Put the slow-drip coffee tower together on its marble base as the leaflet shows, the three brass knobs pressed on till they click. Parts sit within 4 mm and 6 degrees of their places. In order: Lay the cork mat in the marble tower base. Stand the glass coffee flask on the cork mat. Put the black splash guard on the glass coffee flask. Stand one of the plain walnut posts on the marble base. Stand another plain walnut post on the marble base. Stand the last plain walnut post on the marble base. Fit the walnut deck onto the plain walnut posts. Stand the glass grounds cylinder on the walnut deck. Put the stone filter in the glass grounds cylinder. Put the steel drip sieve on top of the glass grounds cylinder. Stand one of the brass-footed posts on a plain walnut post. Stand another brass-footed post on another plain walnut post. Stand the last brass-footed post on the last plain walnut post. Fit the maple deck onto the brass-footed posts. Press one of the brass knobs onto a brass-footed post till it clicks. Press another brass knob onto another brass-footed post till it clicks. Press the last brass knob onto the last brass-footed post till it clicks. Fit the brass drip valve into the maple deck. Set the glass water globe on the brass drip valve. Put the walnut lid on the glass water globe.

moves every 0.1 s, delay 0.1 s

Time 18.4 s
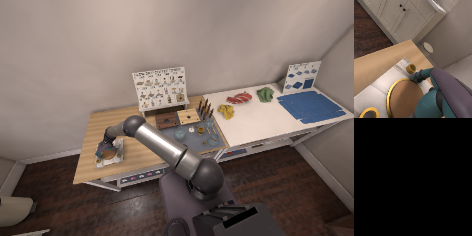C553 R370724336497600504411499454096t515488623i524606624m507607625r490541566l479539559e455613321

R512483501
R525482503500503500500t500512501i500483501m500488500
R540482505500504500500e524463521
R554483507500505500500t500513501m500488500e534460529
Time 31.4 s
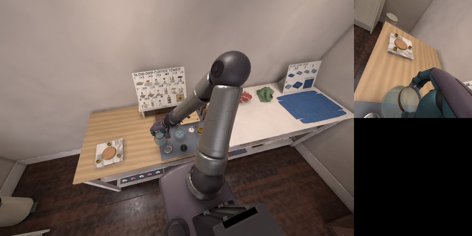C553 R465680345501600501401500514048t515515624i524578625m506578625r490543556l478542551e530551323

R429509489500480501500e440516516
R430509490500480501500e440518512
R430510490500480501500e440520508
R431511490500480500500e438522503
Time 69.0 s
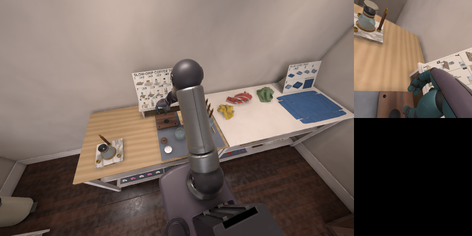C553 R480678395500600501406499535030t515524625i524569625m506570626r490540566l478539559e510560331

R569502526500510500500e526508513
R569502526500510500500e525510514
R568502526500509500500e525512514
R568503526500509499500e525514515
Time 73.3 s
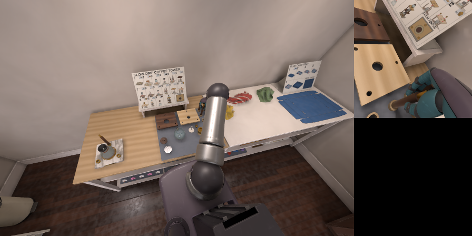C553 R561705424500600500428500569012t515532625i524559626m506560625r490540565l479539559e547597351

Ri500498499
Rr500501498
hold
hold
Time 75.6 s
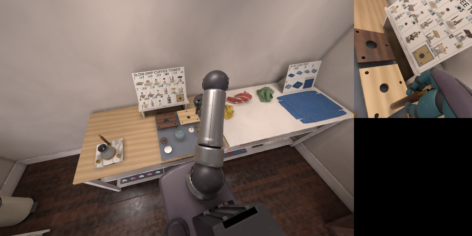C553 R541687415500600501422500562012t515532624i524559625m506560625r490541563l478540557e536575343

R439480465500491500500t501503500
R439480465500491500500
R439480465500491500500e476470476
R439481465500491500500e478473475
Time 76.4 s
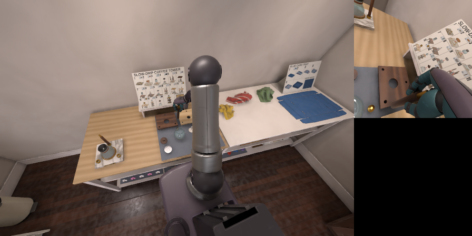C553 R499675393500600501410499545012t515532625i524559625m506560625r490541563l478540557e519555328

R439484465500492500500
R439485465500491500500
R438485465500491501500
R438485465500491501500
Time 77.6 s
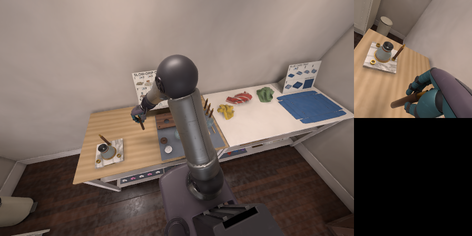C553 R435662361499600501401499515012t515532625i524559625m506560625r490541563l478540557e497547309

R438493464500491500500e475506489
R439494464500491501500e474508491
R439495464501491501500e472510491
R438497464501491501500e468512489
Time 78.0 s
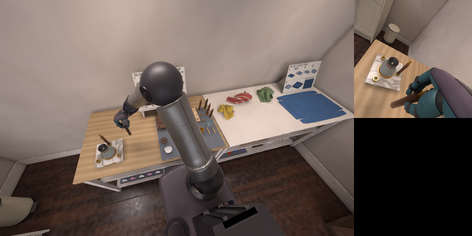C553 R411660349499600501400499504012t515532625i524559625m506560625r490541563l478540557e488549306

R438499464501491501500e466515489
R438501464500491500500e464519489
R439504465500491500500e463522489
R439507464500491501500e462526489
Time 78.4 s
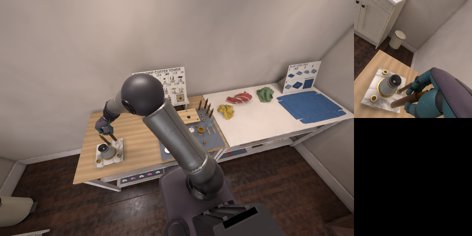C553 R392661339499600501400499494012t515532625i524559625m506560625r490541563l478540557e476555302

R439511465500492501500e461530490
R440515465500492501500e460534490
R443522467500492501500e459540491
R446530468501492501500e460545492
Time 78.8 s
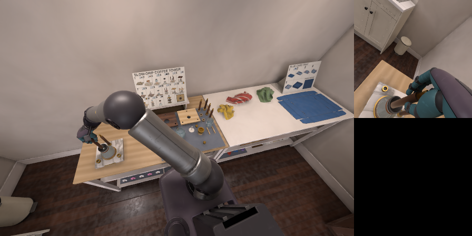C553 R371666329499600501401499484012t515532625i524559625m506560625r490541563l478540557e463566299

R453541472501493501500e463550496
R461549477501494501500e467553499
R475554485e473550504
R486553491500498501500e480544506
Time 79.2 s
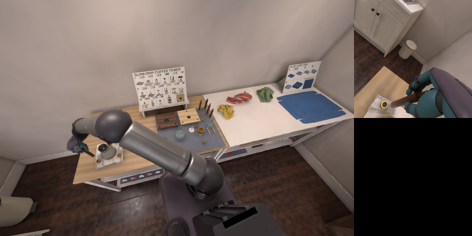C553 R357681321499600502403499477012t515532625i524559625m506560625r490541563l478540557e452582298

R496543496e487533507
R500531499e492524507
R501517500
hold
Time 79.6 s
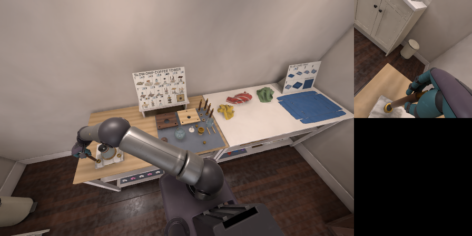C553 R355694320499600502403499476012t515532625i524559625m506560625r490541563l478540557e449591301

R501501500t500504499m500499500
hold
hold
hold
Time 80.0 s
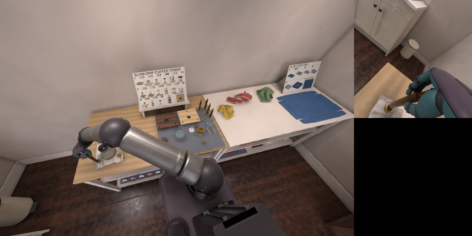C553 R355695320498600502403499477012t515532625i524559625m506560625r490541563l478540557e449592301

hold
R503499500
R504499500
hold
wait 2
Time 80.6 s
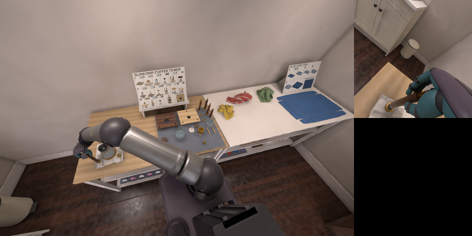C553 R356695321498600502403499477012t515532625i524559625m506560625r490541563l478540557e449591301

R502501500
R503503500
R503505500
R503507500
R502508500
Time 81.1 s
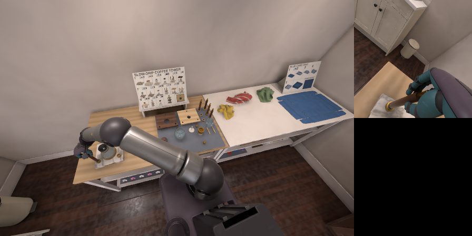C553 R356696321498600502403499477012t515532625i524559625m506560625r490541563l478540557e449592302

R501510500
R500511499501500499500
R499512497502500498500
R499509497
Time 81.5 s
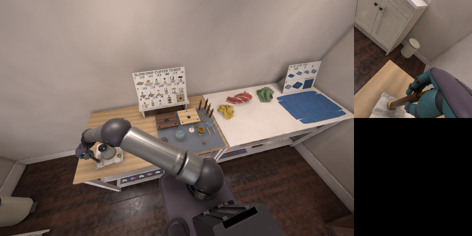C553 R356700321499600502403499477012t515532625i524559625m506560625r490541563l478540557e447595301

hold
hold
hold
Rt500502499
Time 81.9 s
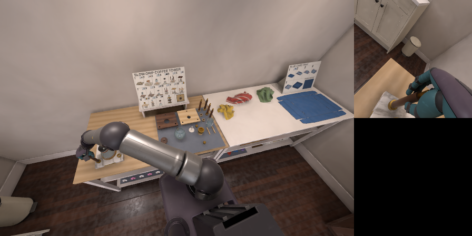C553 R356702321500600503403501477012t515532625i524558626m506560625r490541563l478540557e447597300

Rt500501500i500499500m500499500
Rt500499500i500501500m500501500
Rt500497500i500504500m500504500
Rt500495500i500506500m500506500
Ri500507500m500505500r500500502l500500501
Rl500500502
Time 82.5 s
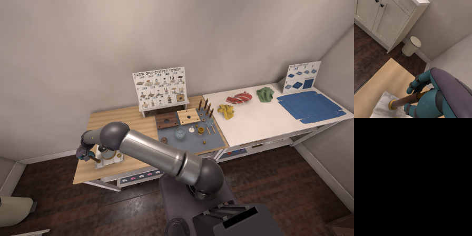C553 R356702320500600503403501477024t515527625i524565625m506566625r490541564l478540557e447597300

hold
Rr500499501
Rr500499501
Rt500501500l501499501
hold
R501498499
R502492499
R502484499
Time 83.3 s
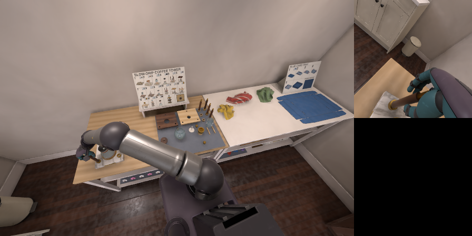C553 R356701320500600503403501477024t515528625i524567625m506566625r490540566l479539559e447596300

R502470499
R501459500e506476493
R501452500500500499500e508473491
R502452500e508474491
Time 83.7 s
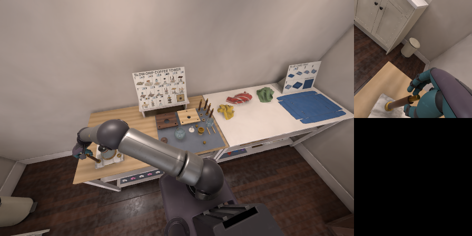C553 R356690321500600503403501477024t515528625i524567625m506566625r490540566l479539559e449589298

R503460499e507480492
R505471501500501500500t500497500i499502500m500503500
R512483505500502500500
R521489512500503500500i500502500
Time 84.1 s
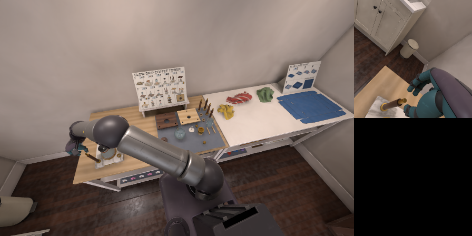C553 R357679321501600503403501477028t515526625i523568626m506569625r490540566l479539559e452581296

R534494521500505500500
R545495528500506500500
R554496533500507500500e529471524
R559497536500508500500e532472527
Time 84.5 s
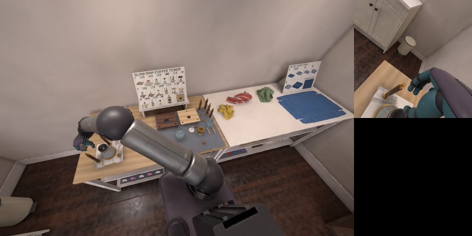C553 R370677329501600503401501484030t515525625i524569626m506569625r490540566l479539559e459573301

R561498537499508500500
R561499537499508500500
R561499536500508500500
R561499536500508500500
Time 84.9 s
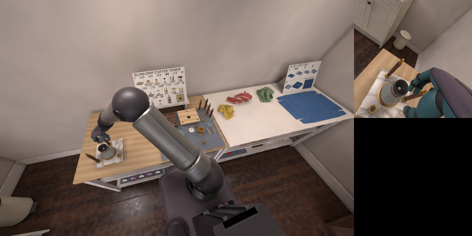C553 R390677341501600503400501493030t515525625i524569626m506569625r490540566l479539559e471564309

R561499537500508500500e536485524
R561499537500508500500e536487524
R561500537500508500500e536489523
R560500537500508500500e535491520
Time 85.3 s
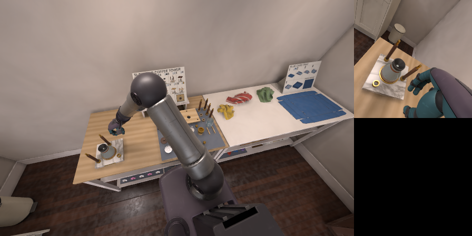C553 R410677353501600503400501503030t515525625i524569626m506569625r490540566l479539559e483559317

R561500537499508500500e534493518
R560500537499508500500e533494516
R561500537500508500500
R561501537500508500500
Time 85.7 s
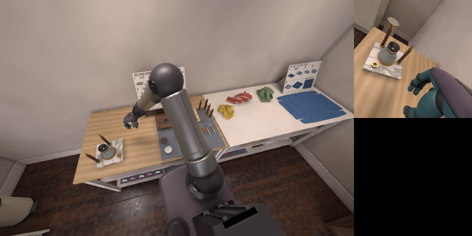C553 R433678366501600502401500513030t515525625i524569626m506569625r490540566l479539559e495557322

R561500537500508500500
R561500537500508500500
R561501537500508500500e527501512
R561501537500508500500e527503513
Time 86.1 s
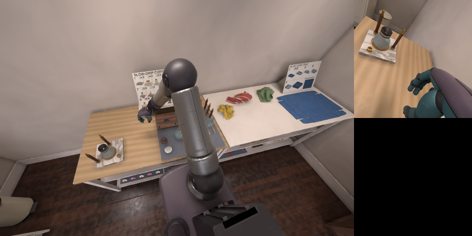C553 R451678377501600502402500521030t515525625i524569626m506569625r490540566l479539559e504556326

R561501537499509500500e526504513
R561501537500509500500
R560501536500508500500
R560502537500508500500
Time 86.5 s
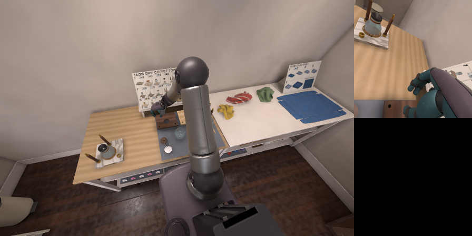C553 R471678389501600502405500531030t515525625i524569626m506569625r490540566l479539559e513558330

R560502537500508500500
R561502537500508500500e522512515
R561501537500508500500e523513516
R561502536500508500500e522515516
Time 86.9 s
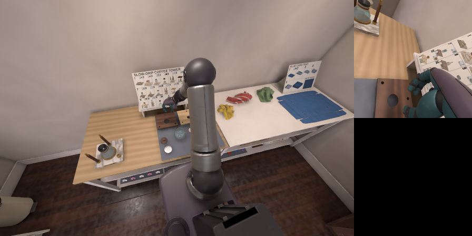C553 R494679402500600501409500541030t515525625i524569626m506569625r490540566l479539559e520561334

R560502537500509500500e521517516
R560503536500508500500
R560502537500508500500
R560502537500508500500
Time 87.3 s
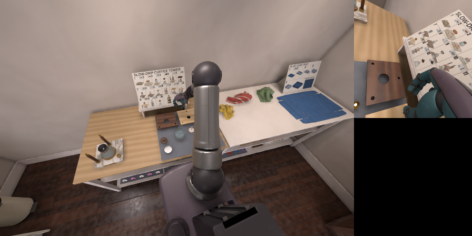C553 R514680414500600501413500549030t515525625i524569626m506569625r490540566l479539559e527567339

R560502537500509500500
R560503536500509500500e524529517
R560503536500508500500e527532517
R560504536500508500500
